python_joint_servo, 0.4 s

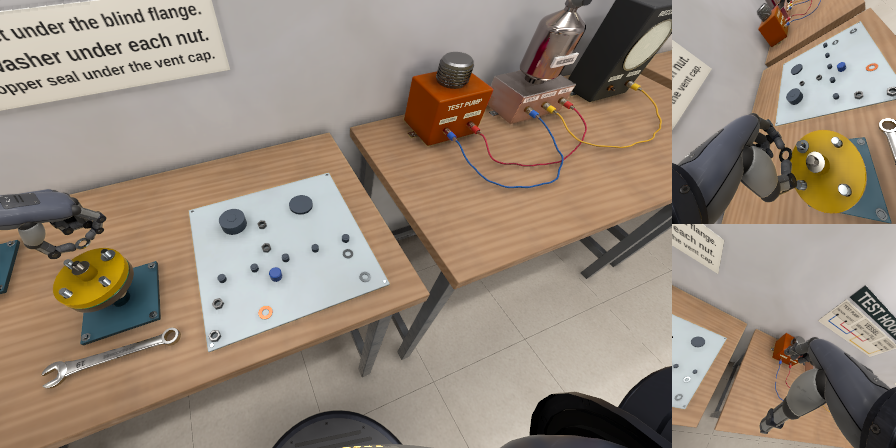R joints 132 59 -86 101 -86 98 -138, 478 -292 509, 0 0 -100, 100 0 0, 96, tips 15 -12 123, 21 106 124, 4 106 125, -13 107 122, -28 104 102. L joints 86 78 -96 96 114 -51 -45, 507 377 141, 1 0 -100, -62 79 0, 9, tips 18 -29 107, 18 -63 108, 6 -45 64, -10 -42 57, -22 -41 52. Torso joints 745. Camera 123 -13 603, 60 -10 -79, -17 -99 0
right.servo_j([2.300, 1.034, -1.497, 1.763, -1.500, 1.706, -2.406])
right.gripper.move(0.096)
right.move_thumb(0.015, -0.012, 0.123)
right.move_index(0.021, 0.106, 0.124)
right.move_middle(0.004, 0.106, 0.125)
right.move_ring(-0.013, 0.107, 0.122)
right.move_little(-0.028, 0.104, 0.102)
left.servo_j([1.497, 1.363, -1.677, 1.673, 1.985, -0.882, -0.791])
left.gripper.move(0.009)
left.move_thumb(0.018, -0.029, 0.107)
left.move_index(0.018, -0.063, 0.108)
left.move_middle(0.006, -0.045, 0.064)
left.move_ring(-0.010, -0.042, 0.057)
left.move_little(-0.022, -0.041, 0.052)
torso.move(0.745)

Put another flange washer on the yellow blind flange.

right.servo_j([2.300, 1.035, -1.497, 1.762, -1.500, 1.706, -2.407])
left.servo_j([1.457, 1.427, -1.667, 1.648, 2.037, -0.897, -0.895])
left.gripper.move(0.000)
left.move_thumb(0.017, -0.032, 0.105)
left.move_index(0.019, -0.058, 0.106)
left.move_ring(-0.010, -0.041, 0.058)
left.move_little(-0.021, -0.041, 0.052)
